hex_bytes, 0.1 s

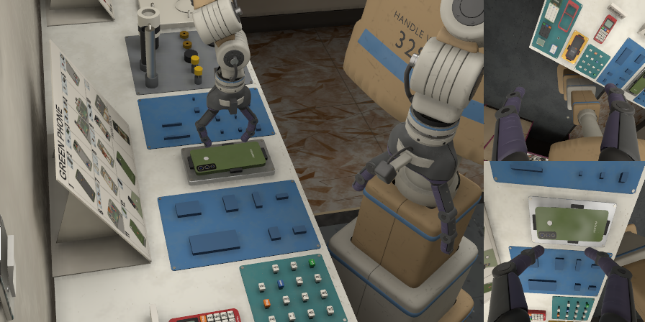R 25 994 1102, 0 100 -1, 96 0 27, 65, tips 0 -41 145, 0 41 145. L 259 679 619, 0 100 0, -69 0 72, 126, tips 0 75 146, 0 -74 147. Base. Camera 1096, 4 69 72, 100 -6 0

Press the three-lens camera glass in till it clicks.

7F88397AC800800800751800800800800800800800800800800800800000800800800800800800800800800
